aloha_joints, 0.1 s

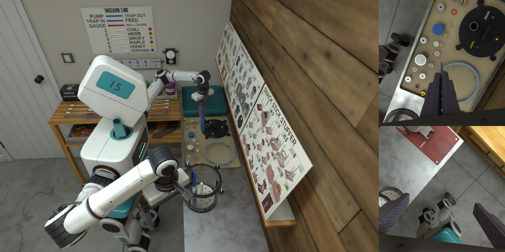R joints 162 50 -126 88 -49 115 -101, 359 -338 1295, 0 0 -100, -72 -70 0, 128. L joints 135 73 -113 103 -74 107 -16, 388 408 1119, 0 1 -100, 72 69 1, 3. Torso joints 393. Base. Camera 481 -702 1997, -11 75 -66, 99 15 -1
[2.351, 1.276, -1.975, 1.805, -1.286, 1.866, -0.279, 0.02, 2.821, 0.878, -2.199, 1.539, -0.858, 2.011, -1.767, 1.00, 0.393, 0.000, 0.000, 0.000]

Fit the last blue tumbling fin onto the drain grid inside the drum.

[2.332, 1.154, -1.936, 1.802, -1.202, 1.830, -0.039, 0.00, 2.822, 0.878, -2.199, 1.540, -0.858, 2.010, -1.767, 1.00, 0.393, 0.000, 0.000, 0.000]
